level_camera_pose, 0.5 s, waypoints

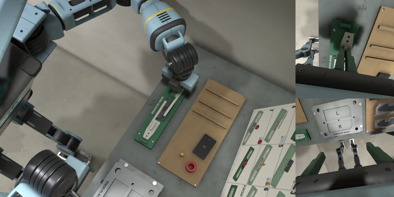R -196 787 107, 0 100 0, -49 0 -87, 110. L 75 997 476, 0 100 0, 82 0 -57, 5. Base. Camera 1044, -3 91 41, 100 3 0
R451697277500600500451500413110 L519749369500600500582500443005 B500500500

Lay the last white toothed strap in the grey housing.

L517753370500600500584501446000
